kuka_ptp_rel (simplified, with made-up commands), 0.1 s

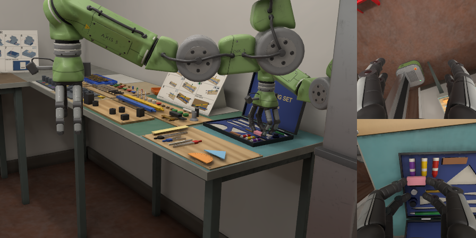R joints 7 2 19 86 130 135 124, 479 -245 38, 0 0 -100, 100 -2 0, 36, tips 18 -26 147, 18 26 147, -18 21 146, -18 -21 145. L joints 54 -18 88 45 114 155 -143, 320 531 217, 0 0 -100, 92 -38 0, 126, tips 18 74 147, 18 -74 147, -18 -74 147, -18 74 147. Torso joints 772. Base. Camera -635 862 495, 80 -53 -26, -55 -84 3

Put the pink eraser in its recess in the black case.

R: PTP_REL {A1 0.17, A2 0.17, A3 -0.16, A4 -0.22, A5 0.25, A6 -0.38, A7 0.09}
R: GRIP(21.2)
R: SET_index({index_x 0.0, index_y -1.1, index_z 0.0})
R: SET_ring({ring_x 0.0, ring_y 1.1, ring_z -0.1})
